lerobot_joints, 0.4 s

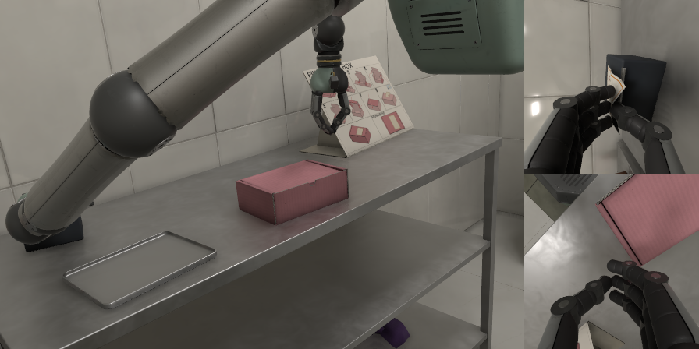R joints 98 32 -109 102 -71 4 105, 522 -137 956, 1 6 -100, 58 82 5, 0, tips 0 -8 145, 23 4 146, 0 6 147, -23 2 146. L joints 34 55 -58 53 8 28 68, 726 508 893, 92 -31 -25, -23 8 -97, 0, tips 0 6 144, 23 -5 145, 0 -7 147, -23 -3 145. Torso joints 792. Base. Camera -317 743 1214, 76 -59 -29, -63 -77 -10
{"right_j1.pos": 98.5, "right_j2.pos": 31.8, "right_j3.pos": -109.3, "right_j4.pos": 101.9, "right_j5.pos": -70.6, "right_j6.pos": 4.4, "right_j7.pos": 104.8, "right_grip.pos": 0, "right_thumb_x.pos": 0.0, "right_thumb_y.pos": -8.4, "right_thumb_z.pos": 144.8, "right_index_x.pos": 23.0, "right_index_y.pos": 3.8, "right_index_z.pos": 145.7, "right_middle_x.pos": 0.0, "right_middle_y.pos": 6.1, "right_middle_z.pos": 147.3, "right_ring_x.pos": -23.0, "right_ring_y.pos": 2.4, "right_ring_z.pos": 146.0, "left_j1.pos": 33.8, "left_j2.pos": 55.0, "left_j3.pos": -57.9, "left_j4.pos": 52.5, "left_j5.pos": 8.5, "left_j6.pos": 28.2, "left_j7.pos": 67.6, "left_grip.pos": 0, "left_thumb_x.pos": 0.0, "left_thumb_y.pos": 6.2, "left_thumb_z.pos": 143.7, "left_index_x.pos": 23.0, "left_index_y.pos": -4.6, "left_index_z.pos": 145.2, "left_middle_x.pos": 0.0, "left_middle_y.pos": -6.9, "left_middle_z.pos": 146.8, "left_ring_x.pos": -23.0, "left_ring_y.pos": -2.5, "left_ring_z.pos": 145.5, "t1.pos": 792.4, "forward.pos": 0.0, "left.pos": 0.0, "turn_left.pos": 0.0}

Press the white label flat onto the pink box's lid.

{"right_j1.pos": 97.5, "right_j2.pos": 28.3, "right_j3.pos": -108.6, "right_j4.pos": 100.2, "right_j5.pos": -70.5, "right_j6.pos": 3.7, "right_j7.pos": 107.2, "right_grip.pos": 0, "right_thumb_x.pos": 0.0, "right_thumb_y.pos": -6.0, "right_thumb_z.pos": 143.1, "right_index_x.pos": 23.0, "right_index_y.pos": 4.3, "right_index_z.pos": 145.8, "right_middle_x.pos": 0.0, "right_middle_y.pos": 2.5, "right_middle_z.pos": 146.0, "right_ring_x.pos": -23.0, "right_ring_y.pos": 2.7, "right_ring_z.pos": 145.9, "left_j1.pos": 32.3, "left_j2.pos": 63.7, "left_j3.pos": -55.8, "left_j4.pos": 66.2, "left_j5.pos": 6.7, "left_j6.pos": 22.0, "left_j7.pos": 70.2, "left_grip.pos": 0, "left_thumb_x.pos": 0.0, "left_thumb_y.pos": -1.6, "left_thumb_z.pos": 140.4, "left_index_x.pos": 23.0, "left_index_y.pos": -3.6, "left_index_z.pos": 144.8, "left_middle_x.pos": 0.0, "left_middle_y.pos": 1.4, "left_middle_z.pos": 143.5, "left_ring_x.pos": -23.0, "left_ring_y.pos": 0.3, "left_ring_z.pos": 144.2, "t1.pos": 791.7, "forward.pos": -0.1, "left.pos": 0.1, "turn_left.pos": 0.0}
